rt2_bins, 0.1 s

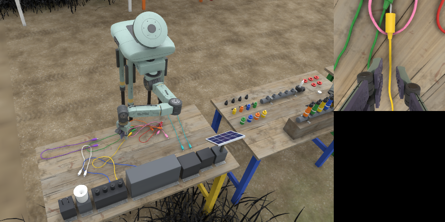R 548 -341 871, 0 0 -100, 80 60 0, 20. Base. Camera 1765 -690 2399, -62 34 -71, 41 91 7

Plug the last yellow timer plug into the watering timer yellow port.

0 128 128 122 128 128 128 213 128 128 128
